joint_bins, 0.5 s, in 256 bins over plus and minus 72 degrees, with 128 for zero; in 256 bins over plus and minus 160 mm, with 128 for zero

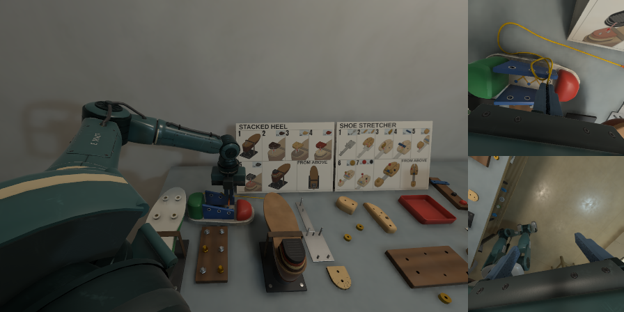R joints 28 128 -10 121 130 -91 18, 268 -398 401, 0 0 -100, 0 -100 0, 110. L joints 95 69 -118 100 88 -67 72, 423 391 91, 0 0 -100, 66 -75 0, 3. Torso joints 440. Base. Head 43 34. Camera 94 60 587, 60 56 -56, 68 -73 0

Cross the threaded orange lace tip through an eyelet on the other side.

128 128 128 128 128 128 128 255 124 127 127 128 126 133 131 1 128 128 128 128 128 128
